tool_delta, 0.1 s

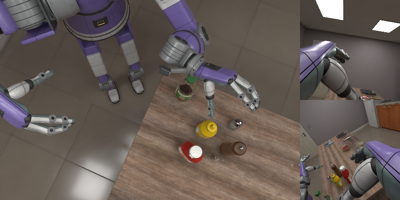R -199 551 122, 73 58 37, 42 5 -90, 96, tips 15 -12 123, 21 106 124, 4 106 125, -13 107 122. L 213 666 116, 39 35 -85, -72 69 -4, 96, tips 15 12 123, 21 -106 124, 4 -106 125, -13 -107 122. Camera 1042, 0 98 21, 100 0 0

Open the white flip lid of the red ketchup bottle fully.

R500500500 L500500500m500501500r500501500
